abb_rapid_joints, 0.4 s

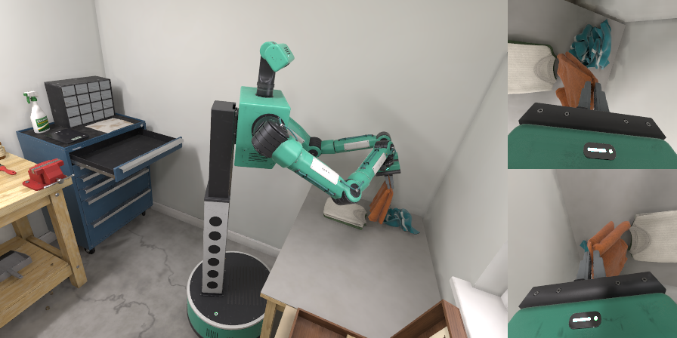R joints 57 2 -49 72 18 -100 -25, 749 -31 1098, 40 -17 -90, -83 35 -44, 6. L joints 53 3 -24 66 23 -89 -91, 807 100 1094, 39 -18 -91, 83 -36 42, 7. Torso joints 821. Base. Camera -45 -1174 1740, 7 88 -47, 99 -3 10
T_ROB_R: MoveAbsJ [57.2,2.1,-48.8,71.6,18.3,-100.0,-25.1], vmax, fine, tool0;
T_ROB_R: g_MoveTo 5.7;
T_ROB_L: MoveAbsJ [52.6,2.9,-24.1,66.1,23.4,-88.6,-90.5], vmax, fine, tool0;
T_ROB_L: g_MoveTo 7.2;
Set_torso [821.2];
Set_base [0.0,0.0,0.0];

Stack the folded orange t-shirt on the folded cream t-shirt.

T_ROB_R: MoveAbsJ [54.5,2.6,-49.9,72.7,17.1,-98.2,-24.0], vmax, fine, tool0;
T_ROB_R: g_MoveTo 0.0;
T_ROB_L: MoveAbsJ [49.1,3.9,-24.6,68.7,22.7,-87.0,-89.7], vmax, fine, tool0;
T_ROB_L: g_MoveTo 4.5;
Set_base [0.0,0.1,0.0];
